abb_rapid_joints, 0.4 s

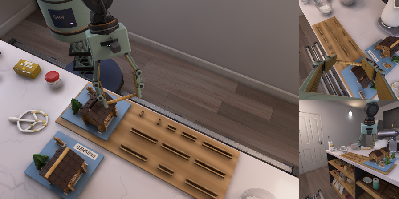R joints -27 35 119 -84 4 93, 757 345 174, 42 14 -90, 30 -95 0, 108. Torso joints 258. Base. Camera 1246 427 892, -55 2 -84, 4 100 0
MoveAbsJ [-27.0,35.2,118.8,-84.2,3.9,92.8], vmax, fine, tool0;
g_MoveTo 107.9;
Set_torso [257.7];
Set_base [0.0,0.0,0.0];

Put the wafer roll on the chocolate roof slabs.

MoveAbsJ [-18.9,33.6,121.7,-76.4,-10.2,65.7], vmax, fine, tool0;
g_MoveTo 107.6;
